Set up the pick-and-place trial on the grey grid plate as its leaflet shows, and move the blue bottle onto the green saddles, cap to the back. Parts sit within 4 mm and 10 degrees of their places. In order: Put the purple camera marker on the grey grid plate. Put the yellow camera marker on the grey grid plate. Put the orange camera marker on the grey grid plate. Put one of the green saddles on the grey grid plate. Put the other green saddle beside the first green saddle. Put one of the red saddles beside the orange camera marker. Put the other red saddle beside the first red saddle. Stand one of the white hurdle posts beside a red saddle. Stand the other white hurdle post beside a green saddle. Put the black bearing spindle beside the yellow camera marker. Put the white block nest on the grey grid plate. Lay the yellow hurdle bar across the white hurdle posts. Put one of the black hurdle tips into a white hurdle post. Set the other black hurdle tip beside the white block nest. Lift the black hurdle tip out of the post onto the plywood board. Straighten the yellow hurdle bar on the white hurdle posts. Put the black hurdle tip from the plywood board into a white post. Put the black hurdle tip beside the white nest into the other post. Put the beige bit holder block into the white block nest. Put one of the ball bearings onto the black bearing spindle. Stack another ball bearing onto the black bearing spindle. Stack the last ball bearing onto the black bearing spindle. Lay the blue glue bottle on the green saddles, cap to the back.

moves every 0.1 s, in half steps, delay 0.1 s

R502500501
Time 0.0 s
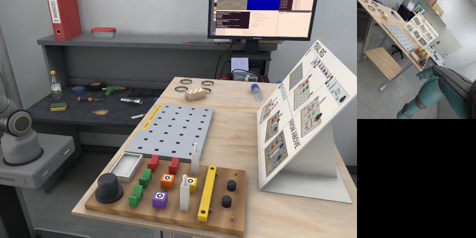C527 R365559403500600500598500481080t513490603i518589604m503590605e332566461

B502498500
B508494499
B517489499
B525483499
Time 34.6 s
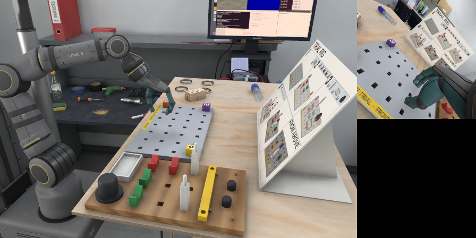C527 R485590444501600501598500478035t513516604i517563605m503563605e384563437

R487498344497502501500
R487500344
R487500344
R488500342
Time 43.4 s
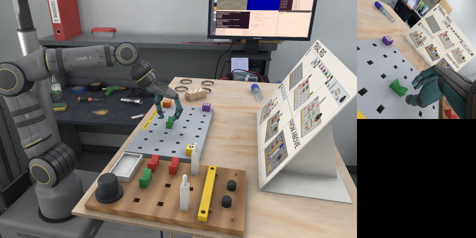C527 R492594442501600501598499479025t512520605i518558605m504558605e388561434

R481488359499502502500
R479492358
R479496358
R479498358
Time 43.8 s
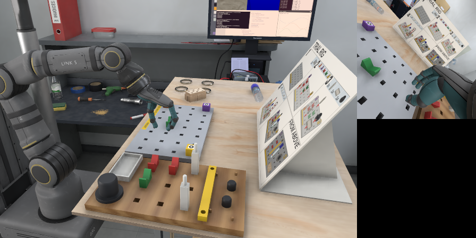C527 R488591421501600501598499478025t512520605i518558605m504558605e386561432

R479502358
R480506360497502501500
R480516365
R483534384
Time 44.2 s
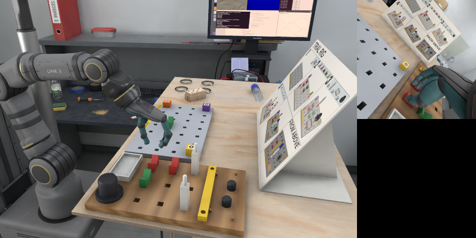C527 R484591399501600501598499478025t512520605i518558605m504558605e387560429

R487550409
R492558442499502502500
R497552471
R500536489
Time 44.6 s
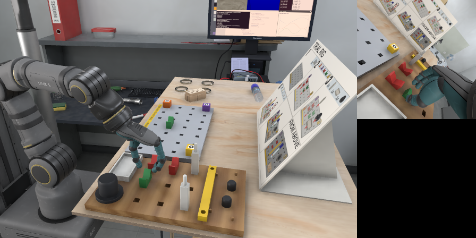C527 R482597383501600501597500477025t512520605i518558605m504558605e389559426

R502520496
hold
R501502498
hold
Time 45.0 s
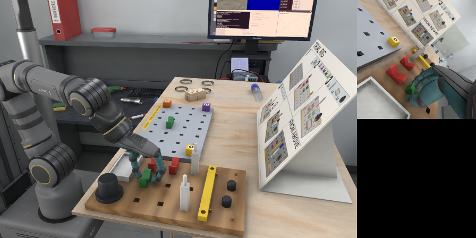C527 R482602382500600501597500477025t512520605i518558605m504558605e389559426

hold
Rt500507500i500494500m500495500
R502502501
Rm500495500
Rt500506500i500494500m500495500
Rt500501500i500494500m500495500
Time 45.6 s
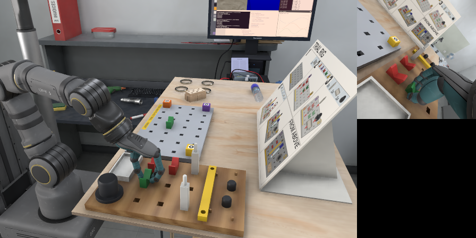C527 R482602382500600500597500477015t512526605i518553606m504554605e389559426

Ri499499500m500495500
Rt501507498i499496498m500499499
R501498498t502514495i499494497m500499498
R501480498t502519493i500490496m500497497
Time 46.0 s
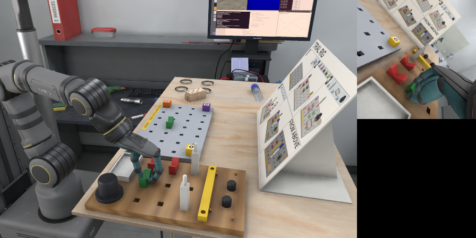C527 R482602382500600500597500477013t512525605i518551606m504551606e389559426

R503456503t502517494
R511434524t501515495m500495498
R519424552i499489496
R531438585
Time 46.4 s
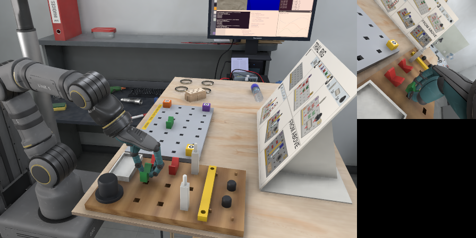C527 R482597383500600500597500477011t512528604i519551605m504552605e389559426

R538460608
R543484623
R546500631
R545508633
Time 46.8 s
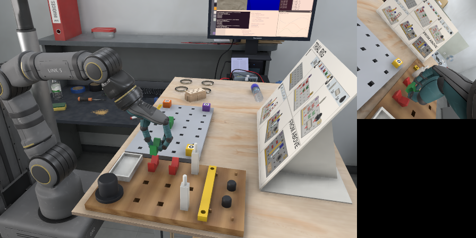C527 R487589398500600500597500477011t512528604i518551605m503552605e390559428

R547512634
R545514633
R545516633
R545518633
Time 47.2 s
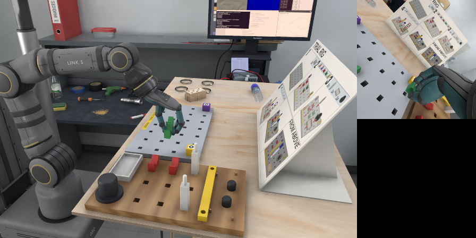C527 R495591419499600500597501477011t512528604i518551605m503552605e392559429

R546520631
R543522621
R537526605
R526530577
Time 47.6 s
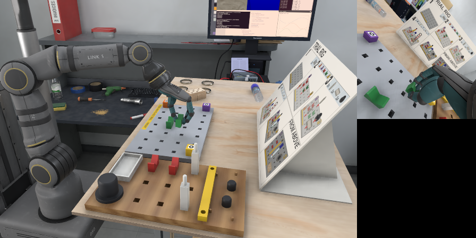C527 R502594439499600500597501477011t512528604i518551605m503552605e399557429

R517532547
R508526523t503514495
hold
hold
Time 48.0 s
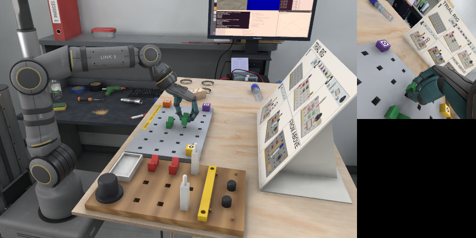C527 R505598449500600500597500477011t512528604i518551605m503552605e405557428

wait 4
R502498496
hold
hold
R502500496501500498500
R500502496502500496500
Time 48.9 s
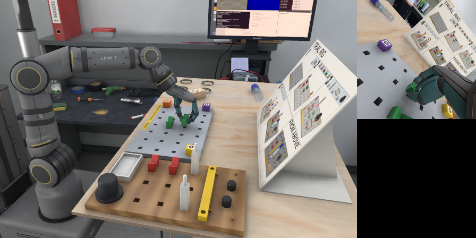C527 R505599450500600500597500477011t512528604i518551605m503552605e405557428

R497506497502502494500
R497510497
R499512497
R501512498500500500500
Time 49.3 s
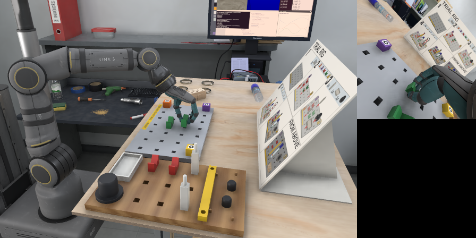C527 R505600450502600501597498476011t512528604i518551605m503552605e403557429

R501514498
R501514498
R502514496
hold
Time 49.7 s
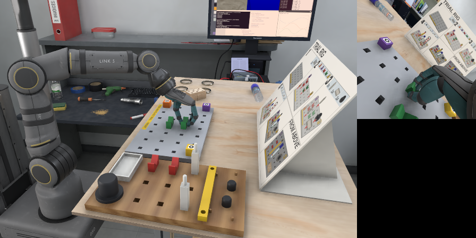C527 R505602450502600501597498476011t513528604i518551605m503552605e403557429

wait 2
R501500498t501511497i499492498m500496499
Rt500504499i500497499m500499499
Rt500499500i500501500m500501500
Rt500499500i500501500
Rt500498500i500502500m500502500
R502496496t500498500i500502500m500503500
R501474494t500494500i500506500m500506500
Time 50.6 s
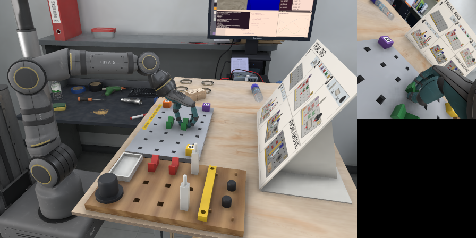C527 R505603450502600501597498476015t512526604i518553606m503553605e403557429

R499448487m500504500
R496430459
R492424427i499501500
R487434394499500502500
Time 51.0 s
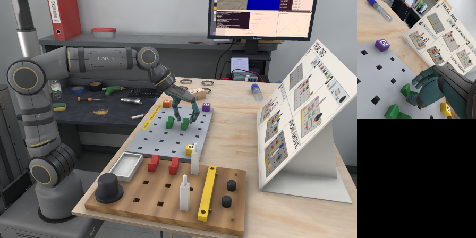C527 R505597448502600501597498476025t512520604i518558606m503558605e402557429

R485446374
R483458364
R484464360499498502500
R483466358
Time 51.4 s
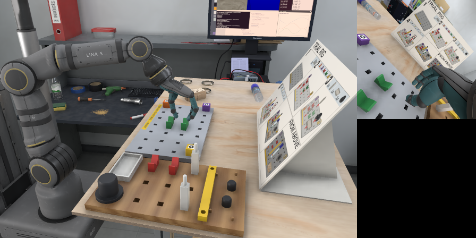C527 R502588430502600501597499476025t512520604i517558606m503558605e399557428

R483468358
R483472358499500502500
R484484360
R486520376499500502500
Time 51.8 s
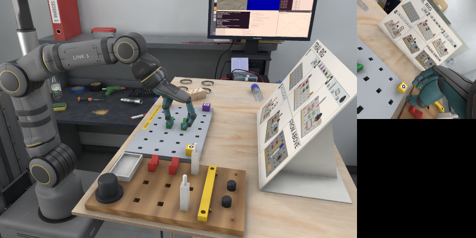C527 R499583408501600501597499477026t512520604i517558606m503558605e399557427

R487560399
R492590433497500501500
R495600461
R499590482
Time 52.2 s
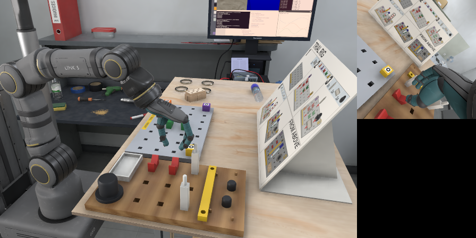C527 R497589391500600501597500477026t512520604i517558606m503558605e401557425

R499570493
R499544497
hold
hold
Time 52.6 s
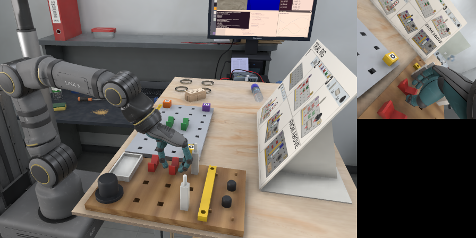C527 R497601389500600500597500477026t512520604i517558606m503558605e399557425

hold
R503500499
hold
Rt500503500i500496500m500498500
R502500501t500505500i500494500m500496500
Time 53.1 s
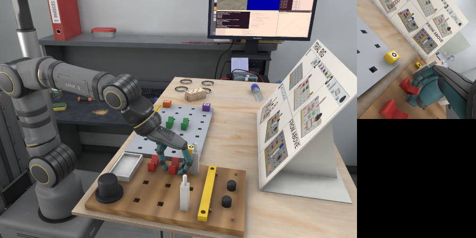C527 R497602389500600500597500477025t512520604i517558606m503558605e399557425

R502502501i500494500m500496500
Rt500505500i500494499m500496500
Rt500504500i500494499m500496500
Rt500504500i500494500m500496500
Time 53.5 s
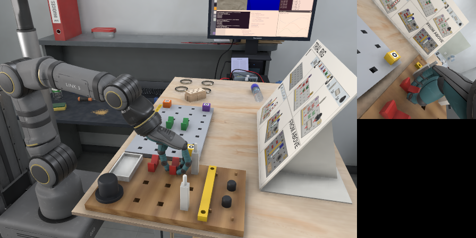C527 R497602390500600500597500477015t512525604i517552605m503554605e399557425

Rt500499500i501500500m500496500
Rt501502499i500499499m500501500
R501496498t501508498i500496498m500499499
R500478500t502515496i499492497m500498499
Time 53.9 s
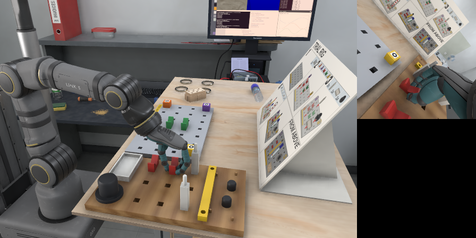C527 R497602390500600500597500477014t512524605i518551605m503552605e399557425

R502450501t502517495i499490497m500495498
R502418512t501515495
R501396529i499489496
R501402564
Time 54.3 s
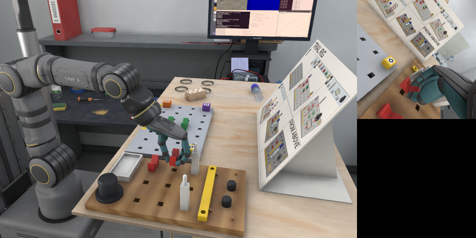C527 R497594390500600500597500477011t513527604i517551606m503552605e400557425

R501424598
R502458625
R501486640e479506524
R501508644e481506524
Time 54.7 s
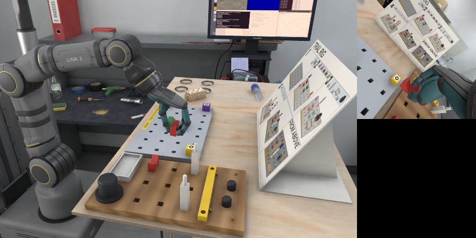C527 R497583406500600500597500477011t512527604i517550605m503552605e398557426

R501520644
R503526645
R503528645
R502528647
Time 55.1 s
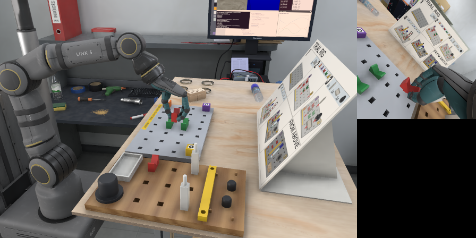C527 R498586428500600499597500477011t512527604i517550605m503552605e396558430

R500530646
R501530644
R500532642
R501534633
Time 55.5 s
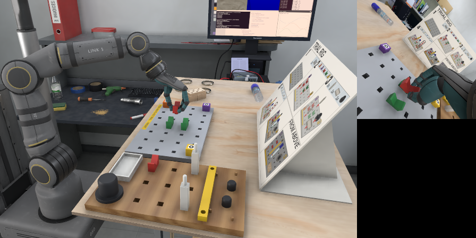C527 R498590452500600499597500477011t512527604i517550605m503552605e398558431

R501536618
R502538586
R501538553
R500528526
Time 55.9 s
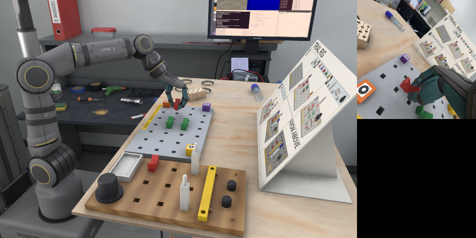C527 R498596469500600499597500477011t512527604i517550605m503552605e406557430

hold
hold
hold
hold
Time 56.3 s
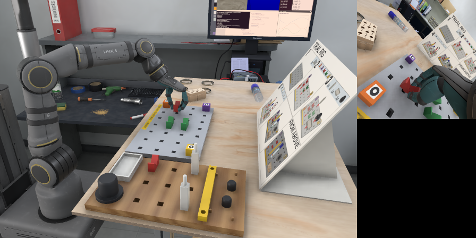C527 R498599472500600500597500477011t512527604i517550605m503552605e408557430

R502500496
R502502496503502499500
R502502496503506497500
R499502497504508495500
R499504497504508495500
R499506497
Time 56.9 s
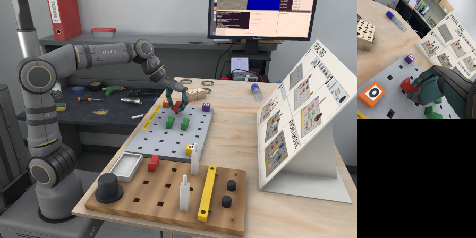C527 R498599472502600501597499475011t512527604i517550605m503552605e407557430

R501510498
R501512498
R501514498
R501514498
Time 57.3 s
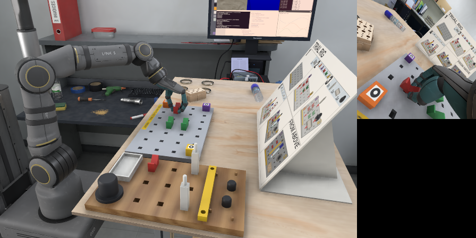C527 R498601472503600502596498473011t512527604i517550605m503552605e406557430

R501512498
R502508496
hold
hold
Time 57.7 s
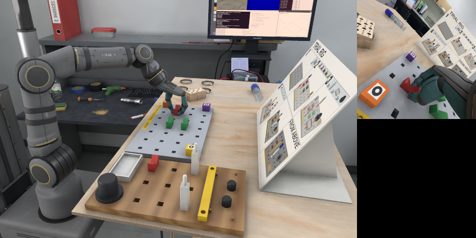C527 R498603472503600502596498473011t512527604i517550605m503551605e406557431

hold
Rt500507498i500495498m500498499
R501500498t500501500i500500501m500500501
Rt500499500i500501500m500501500
Rt500499500i500502500m500502500
Rt500498499i500502499m500502499
R502496496t500497500i500503500m500503500
R501472494t501494500i500506500m500505500
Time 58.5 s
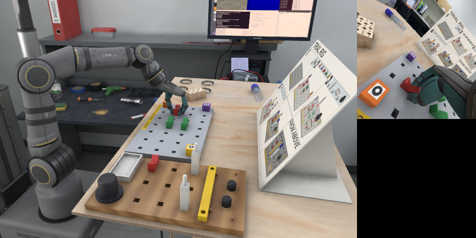C527 R498603472503600502596498473016t512525604i517553605m503554605e406557431

R499448487t501496500
R495432456499500502500
R488432421499498502500i501502500
R484446386
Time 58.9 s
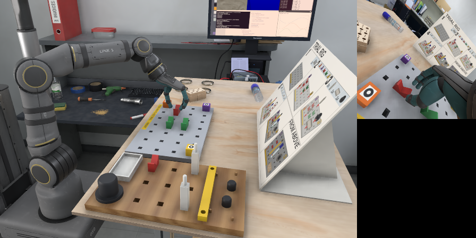C527 R497596468502600502596498473025t513520604i517558605m503558605e404557431

R479466367499498502500
R477484357499498502500
R477496353499498502500
R477502351499498502500
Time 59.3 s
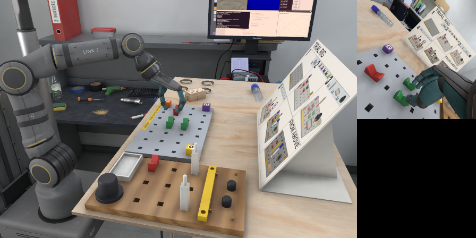C527 R494590448502600502597499474025t513520604i518559605m503558605e394559432

R477506351497498501500
R477510351497498501500
R477512351497498501500
R477514353
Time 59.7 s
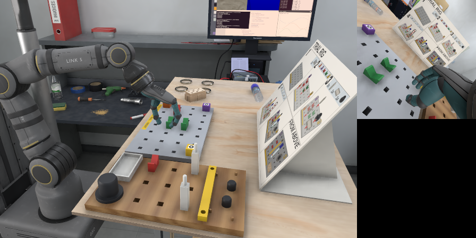C527 R490591425501600501597499476025t513520604i518559605m503558605e387560430

R478518355498498504500
R480530369
R482542390498498504500
R489550425497498501500
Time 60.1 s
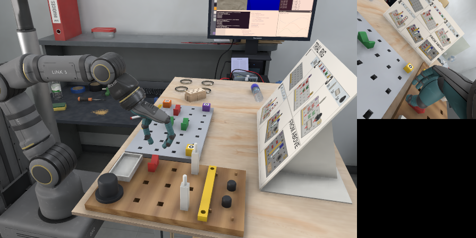C527 R486595404500600501597500477025t513520604i518559605m503558605e386561428

R494548458
R499534482
R501520494
hold
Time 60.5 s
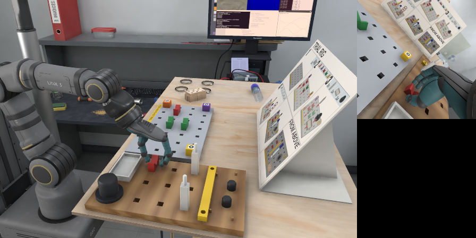C527 R485601397500600500597500478025t513520604i518559605m503558605e386561427

hold
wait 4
R502500501
hold
hold
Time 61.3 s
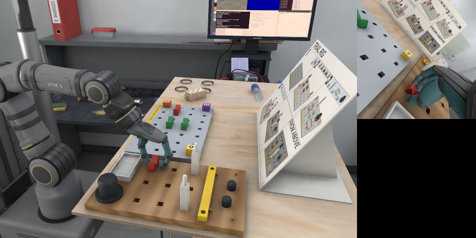C527 R485602397500600500597500478025t513520604i518559605m503558605e386561427

hold
R501500498t500502500i500497500m500498500
Rt500504500i500495500m500496500
R499502497i500495500m500496500
Rt500503501i500494500m500496501
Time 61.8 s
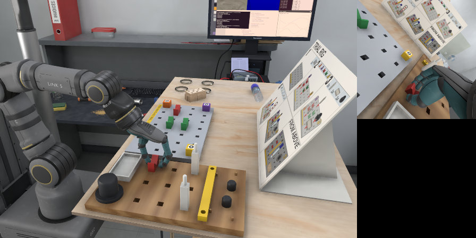C527 R485602397500600500597500478021t513522604i518556605m503556605e386561427

Rt500503501i500494500m500496501
Rt500503500i500494500m500495500
Rt500505500i500494500m500494500
Rt500501499i500500499m500494499
